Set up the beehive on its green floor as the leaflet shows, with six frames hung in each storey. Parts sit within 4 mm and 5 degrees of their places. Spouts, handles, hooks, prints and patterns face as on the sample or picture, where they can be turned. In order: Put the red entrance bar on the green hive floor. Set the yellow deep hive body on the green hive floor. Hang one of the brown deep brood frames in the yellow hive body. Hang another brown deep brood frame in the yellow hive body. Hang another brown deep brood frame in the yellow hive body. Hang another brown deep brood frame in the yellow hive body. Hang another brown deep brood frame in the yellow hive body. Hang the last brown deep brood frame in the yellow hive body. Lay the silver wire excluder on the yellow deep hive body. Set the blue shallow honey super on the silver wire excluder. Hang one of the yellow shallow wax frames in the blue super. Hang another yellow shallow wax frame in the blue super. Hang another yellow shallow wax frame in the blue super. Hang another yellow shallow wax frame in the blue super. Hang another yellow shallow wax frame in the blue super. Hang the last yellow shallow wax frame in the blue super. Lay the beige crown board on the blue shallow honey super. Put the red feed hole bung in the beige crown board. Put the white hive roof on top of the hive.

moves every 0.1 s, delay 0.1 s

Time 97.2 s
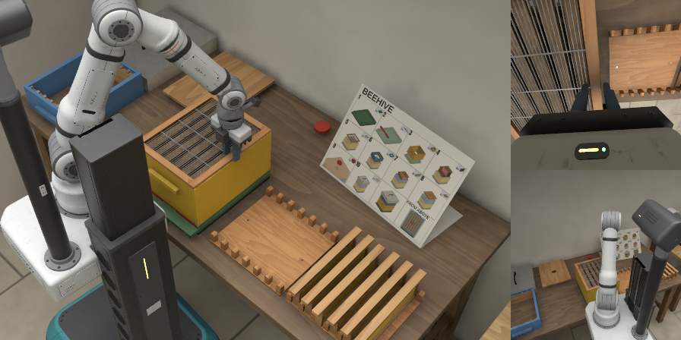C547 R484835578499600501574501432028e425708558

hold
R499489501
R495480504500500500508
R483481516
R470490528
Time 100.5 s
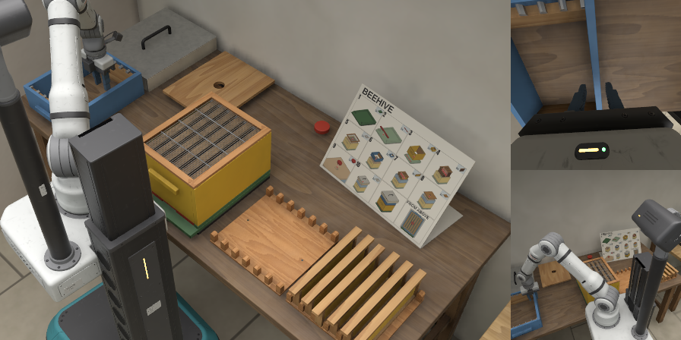C547 R375856678500600500576500435036e380728616

R500500500
hold
R501502500
R501511499
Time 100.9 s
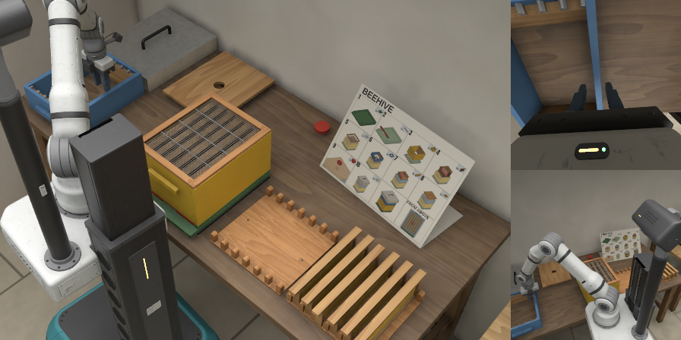C547 R375856678500600500576500435036e380729616

R502524498
R501537499
R501543500
R500538500501500500500
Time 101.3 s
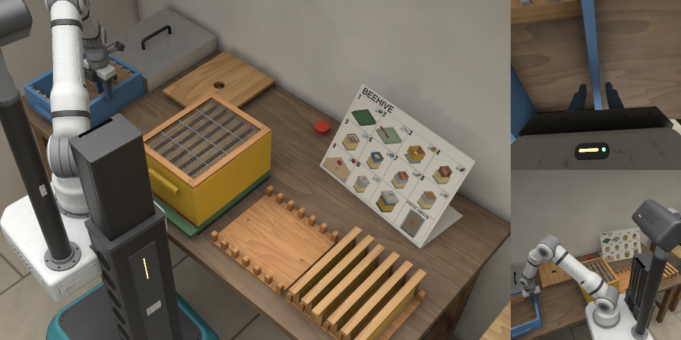C547 R375869678500600500576500435036e380736623

R500528500
R500515500
hold
hold
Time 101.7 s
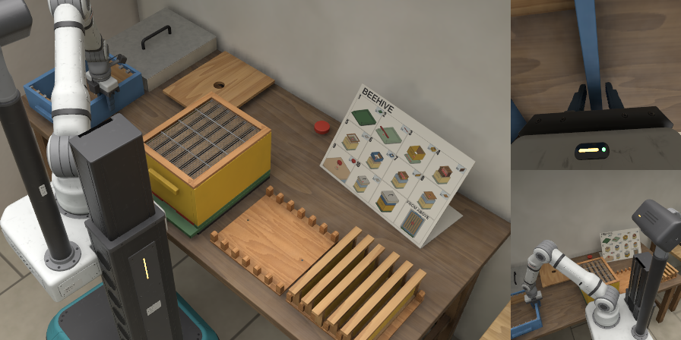C547 R375877678500600501576500435036e379741627

R500499499500500500464
hold
hold
hold
hold
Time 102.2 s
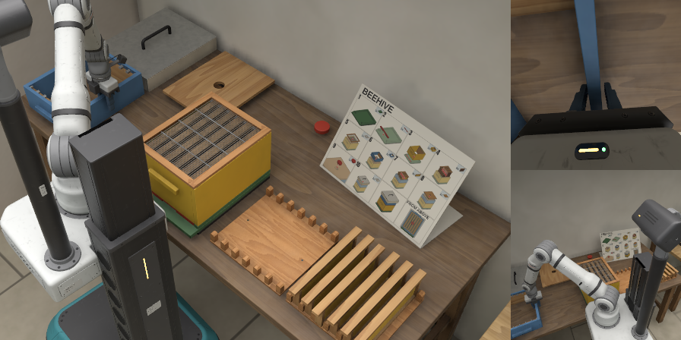C547 R375877678500600501576500435023e379741627

hold
hold
hold
R500498500
R500489500
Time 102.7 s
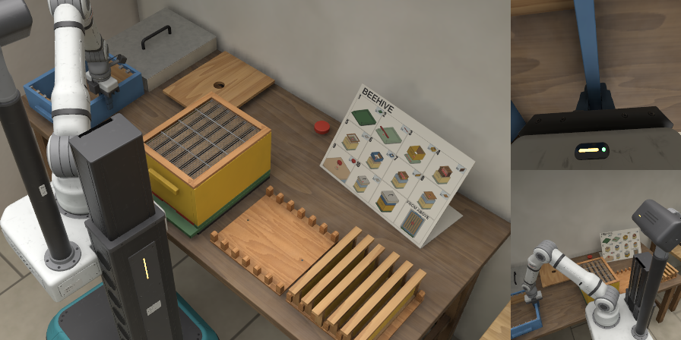C547 R375877678500600500576500435016e379741627

R501476500
R501459500
R503445498
R512444489
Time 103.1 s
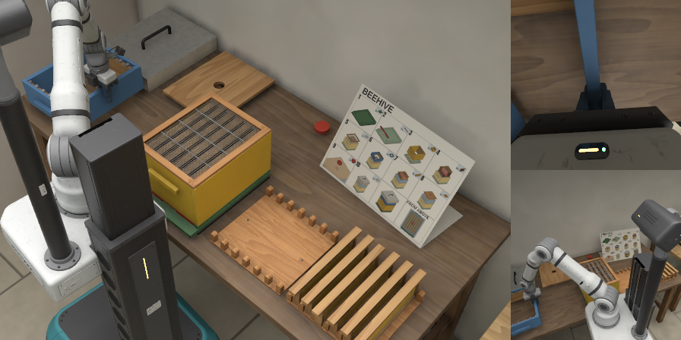C547 R376864677502600498576497435016e380733620

R522451479
R531462471502501502500
R536469467
R538473465
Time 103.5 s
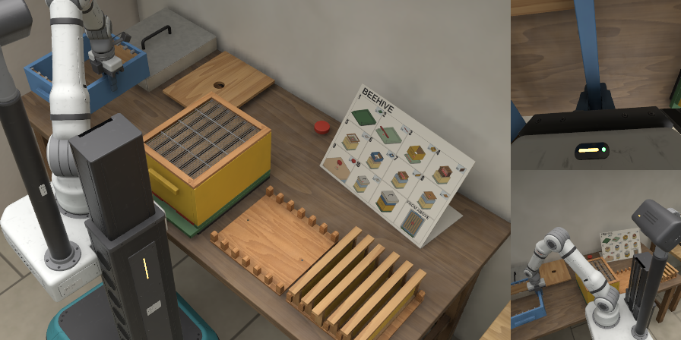C547 R388848666502600499576498435016e386719606

R538474464
R538474464502501502500
R538474464
R538473464
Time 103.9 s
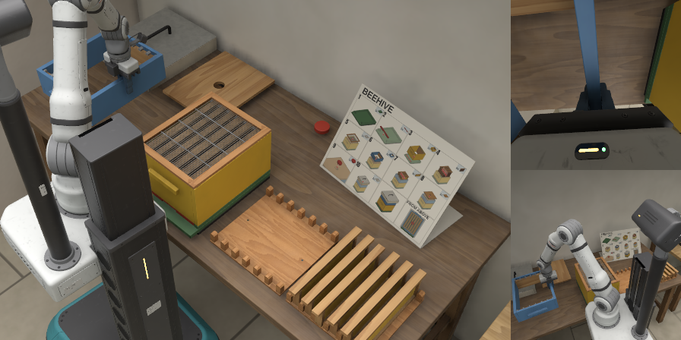C547 R404838652502600499576498435016e393710591

R538473464502501502500
R538474465
R539474465
R539474464502501502500
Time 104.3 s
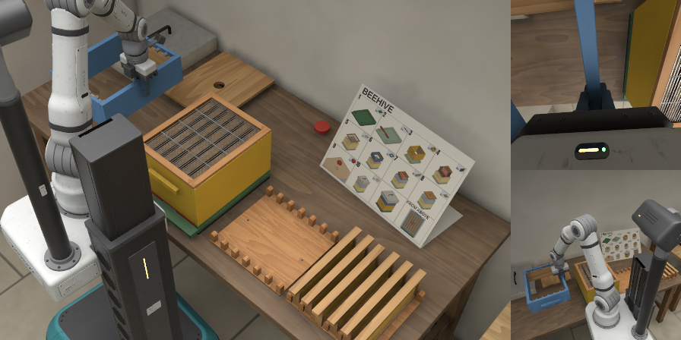C547 R420828637502600499576498435016e397704576

R539475464
R539479463
R540482463
R541486462
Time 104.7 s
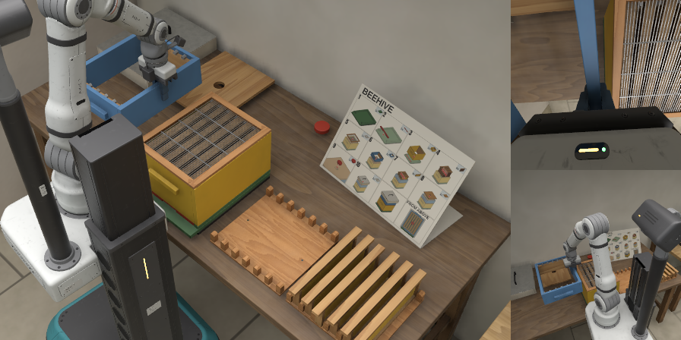C547 R436820622502600499575498434016e398701563

R542490461502502502500
R542495461
R543497462
R543498461
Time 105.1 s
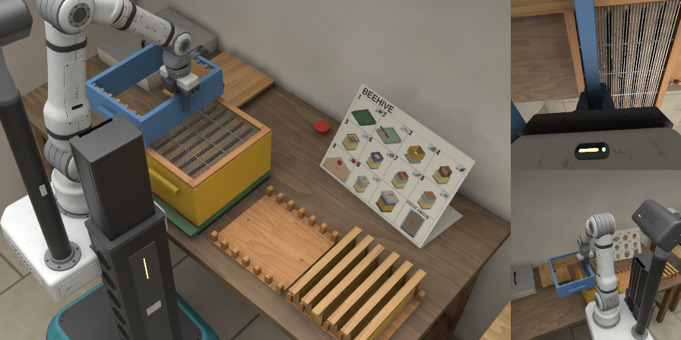C547 R453818606502600499575498433016e400701558

R543498461
R542499461
R542499462
R541499463
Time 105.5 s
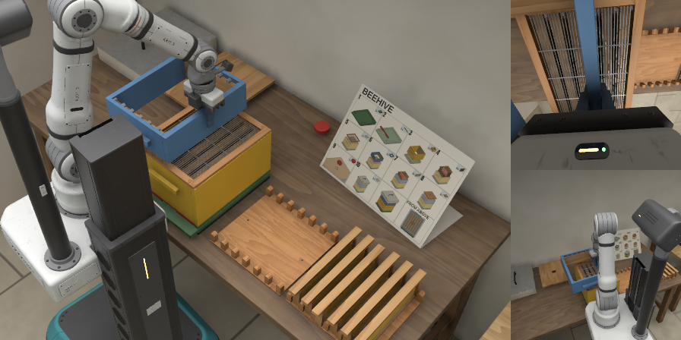C547 R471818590502600499575498433016e407701556

R538499465
R530499472501501502500
R521499481
R510499491502501502500
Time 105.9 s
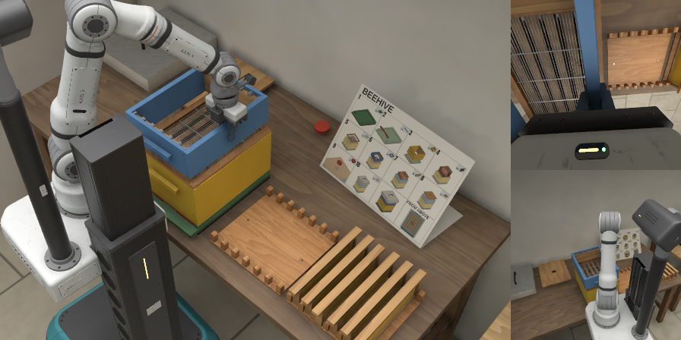C547 R484819579502600498574497433016e414703555

hold
R499497500
R499497500503500503500
R499497500503500504500
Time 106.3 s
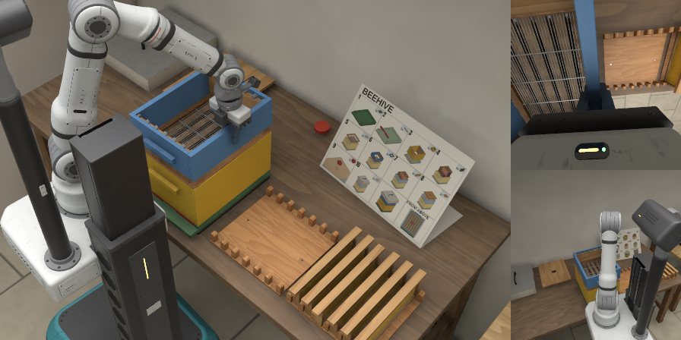C547 R485819578502600498574497433016e414703555

R499498500503500504500
R499498501
R499498501503500503500
hold
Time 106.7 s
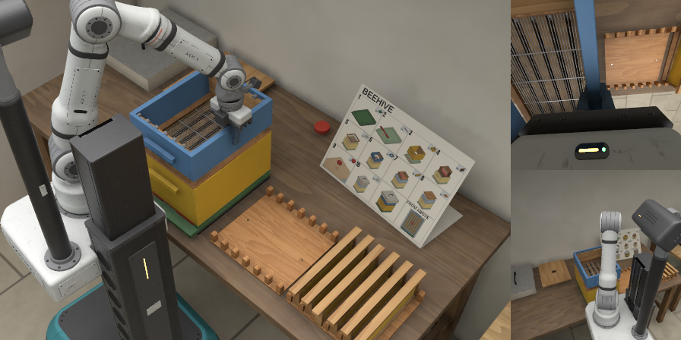C547 R485819578501600499574499433016e415703555

hold
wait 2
R498497501
R498497502503500503500
hold
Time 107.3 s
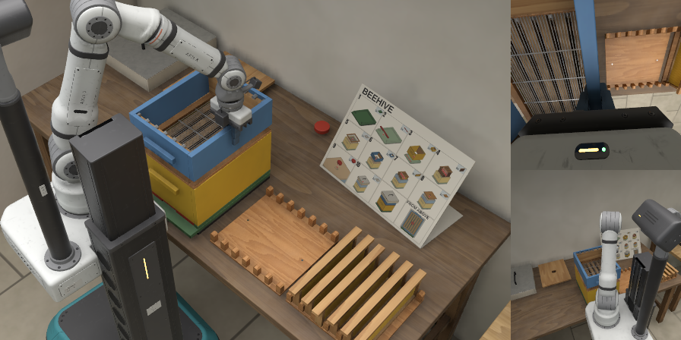C547 R485819578501600500574499433016e415703555

hold
R499497500
hold
R498500500
R498505500
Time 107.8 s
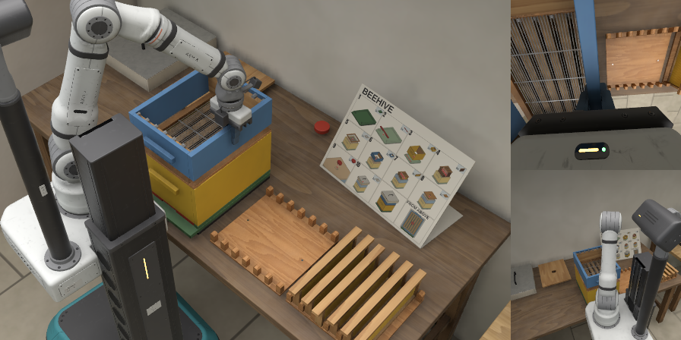C547 R484819578500600500574500433016e415703555

R498509499
R498510499
R498507499
R499503500
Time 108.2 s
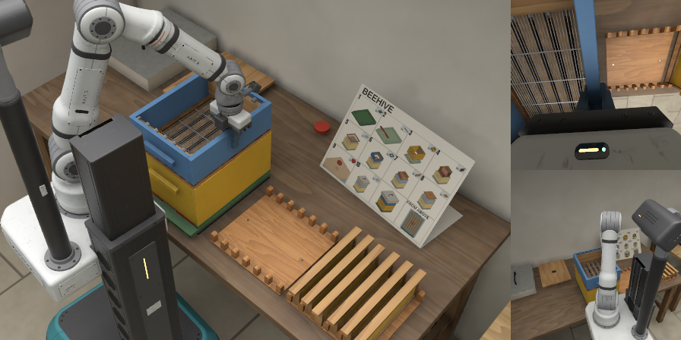C547 R484824577500600500574500433016e418704556

R499502501500501500518
hold
hold
hold
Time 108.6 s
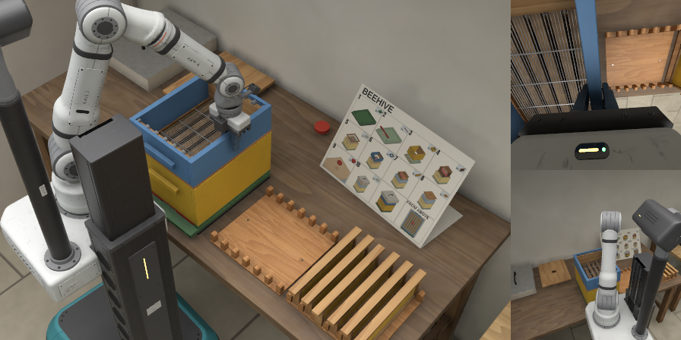C547 R484824578501600499573499432033e418704556

hold
hold
hold
hold
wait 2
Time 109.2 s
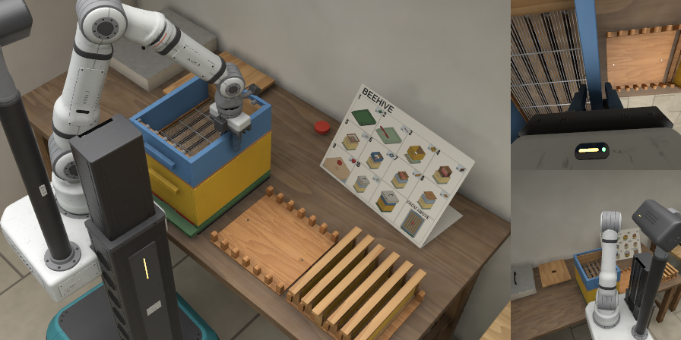C547 R484825578500600500573500432034e418704556

R501500499
hold
hold
hold
R500488501
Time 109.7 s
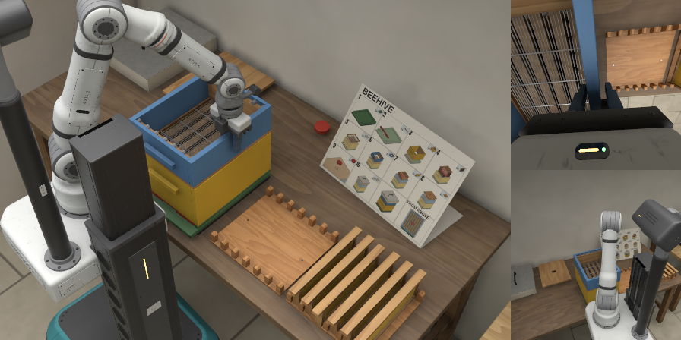C547 R484825577500600500573500432034e418704556

R500475501
R500461500
R499456500
R500461500
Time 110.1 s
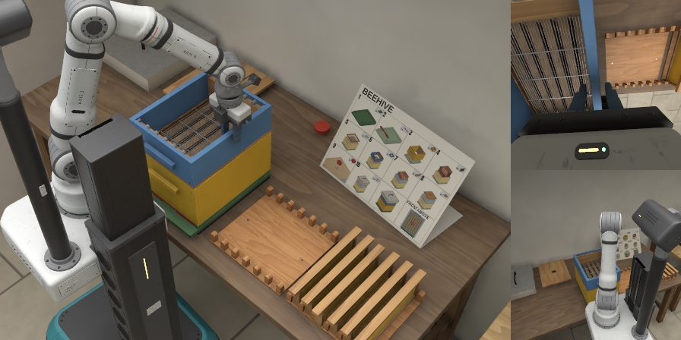C547 R484811577501600500573499432034e410702553

R499472500
R500485500
hold
hold
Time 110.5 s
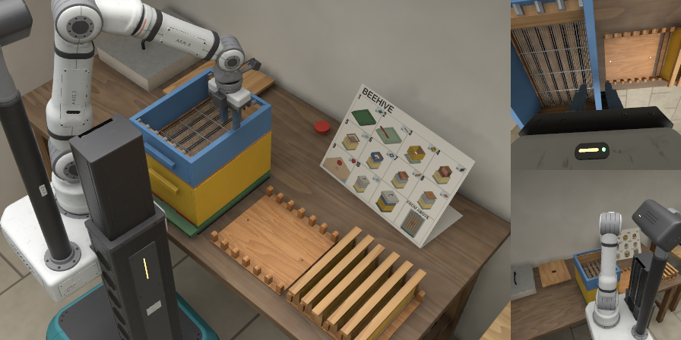C547 R484803577501600500573500432034e406701552

hold
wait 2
B496500498
B488500494
B479500488
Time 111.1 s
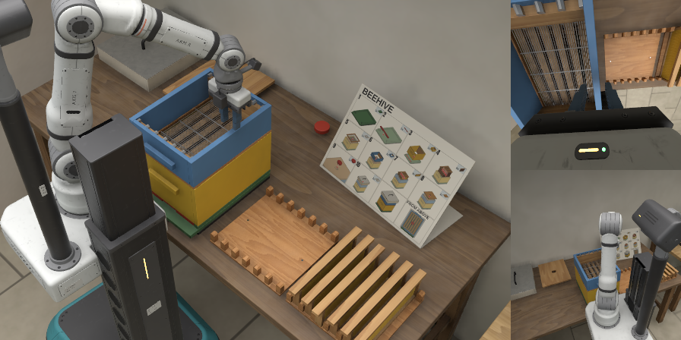C547 R484803577501600500573499432034e408701550

B471501481
B464501475
R500500499 B458502471
B453502468
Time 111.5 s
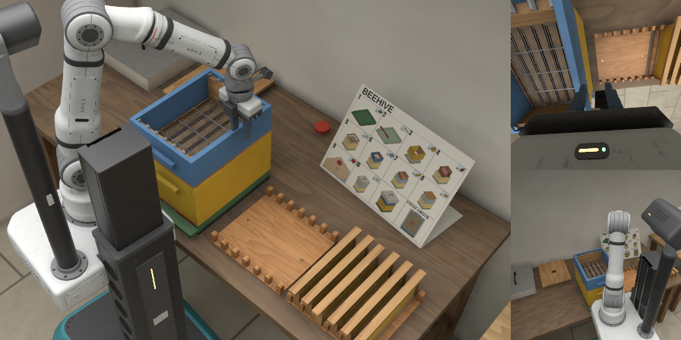C547 R494803564501600500571499430034e417701539

B450503466
R501500500 B448503465
B449504465
B451504469
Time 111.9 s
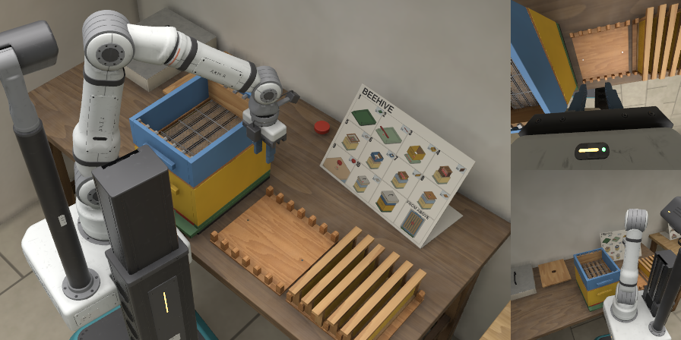C547 R510803541500600500565500424034e432701522

B455505473
B459505480
R499500500 B466506488
R499500501 B474506496
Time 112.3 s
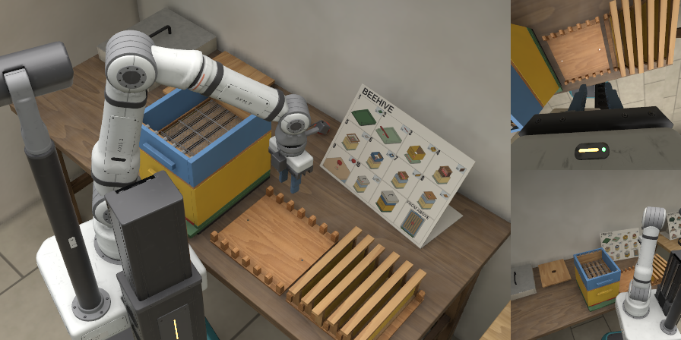C547 R524803518500600500558500419034e443701507

B482507503
B490508507
hold
hold
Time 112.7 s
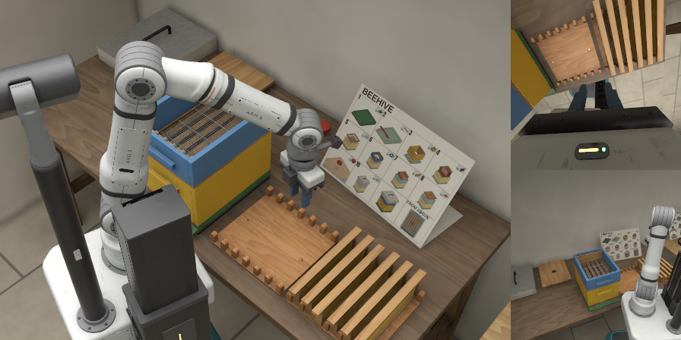C547 R527803511500600500557500418034e446701503

hold
hold
hold
hold
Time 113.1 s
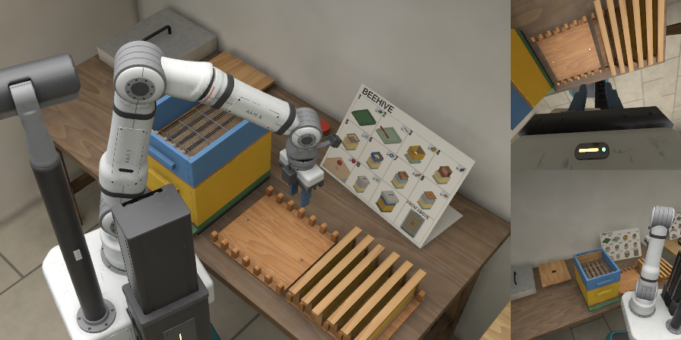C547 R527803512500600500557500418034e445701504

R501492500 B500500500
R503489498500499500497
R506507496500497500500
R510534494500495500500
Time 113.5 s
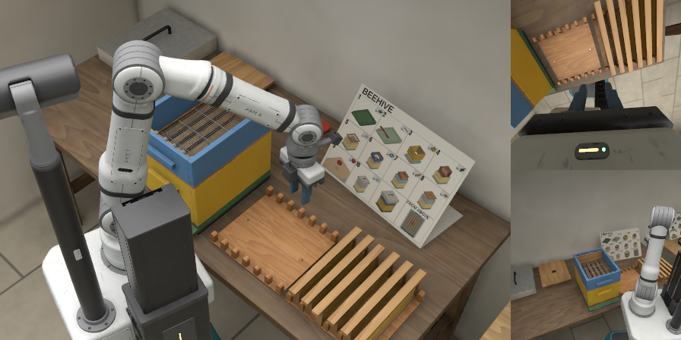C547 R527801512501600500558499419032e446701504

R513551492500495500500
R512553492500495500500
R511552492500494500500
R512553492500494500500
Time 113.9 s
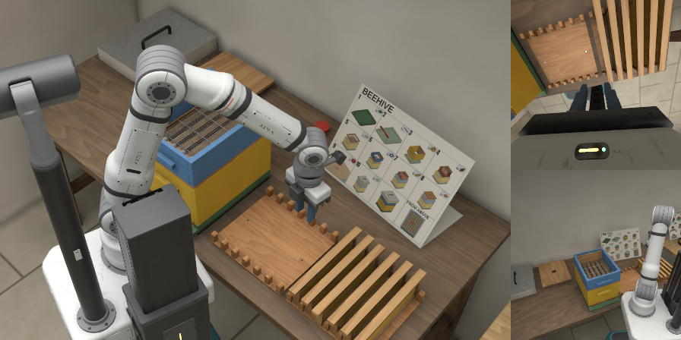C547 R532820509500600500564500423031e462706504

R512554492500494499500
R512553492500495499500
R512550492500495500500
R512546493499495500500
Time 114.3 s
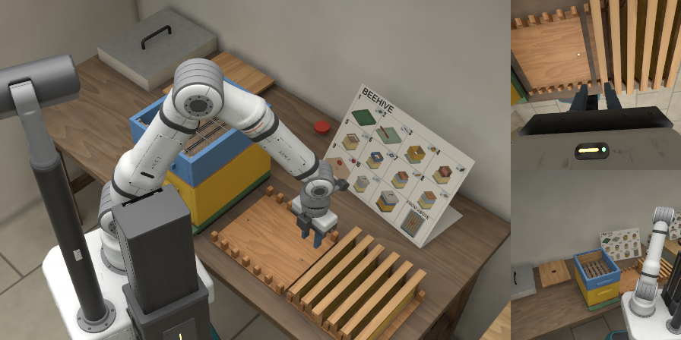C547 R538843506500600500570500429031e479715503

R508536494499496499500
R505524496500497499500
R503512498
hold
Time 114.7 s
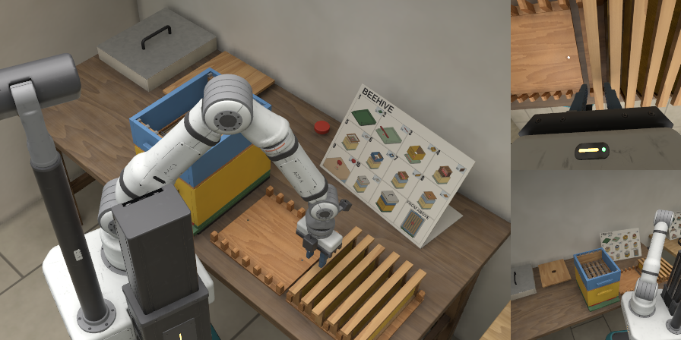C547 R541856503500600500574500433031e488722503

hold
hold
R504503505
R510508511
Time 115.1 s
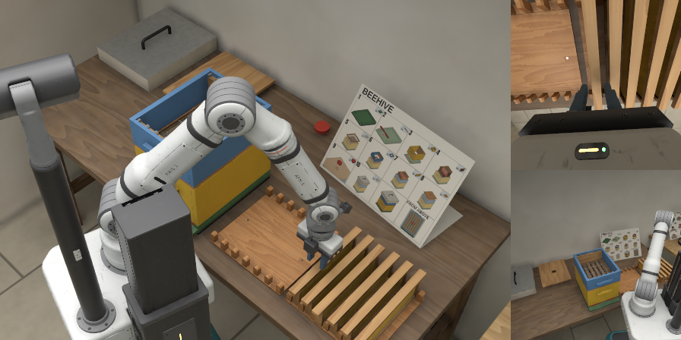C547 R541857503500600500574500433031e489722503

R516513518
R518515520
R513516515
R507514508
